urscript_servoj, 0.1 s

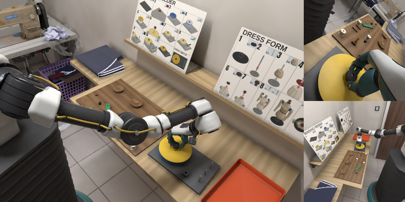R joints 43 41 41 63 -107 -111, 431 -501 74, 0 0 -100, 5 100 0, 23, tips 14 28 124, 24 67 125, 6 65 125, -10 40 62, -21 39 56. Torso joints 435. Base. Camera -245 -697 919, 67 34 -66, 51 -86 8
servoj([0.7517, 0.7070, 0.7205, 1.0920, -1.8612, -1.9326])
rq_move(194)
set_thumb([0.014, 0.028, 0.124])
set_index([0.024, 0.067, 0.125])
set_middle([0.006, 0.065, 0.125])
set_ring([-0.010, 0.040, 0.062])
set_little([-0.021, 0.039, 0.056])
set_torso([0.435])
set_base([0.000, 0.000, 0.0000])

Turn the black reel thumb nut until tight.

servoj([0.5577, 0.7871, 0.9637, 1.2936, -1.7231, -1.6290])
rq_move(233)
set_thumb([0.017, 0.040, 0.120])
set_index([0.023, 0.060, 0.123])
set_middle([0.006, 0.059, 0.122])
set_ring([-0.010, 0.040, 0.059])
set_little([-0.020, 0.040, 0.055])
set_base([0.000, 0.000, -0.0001])
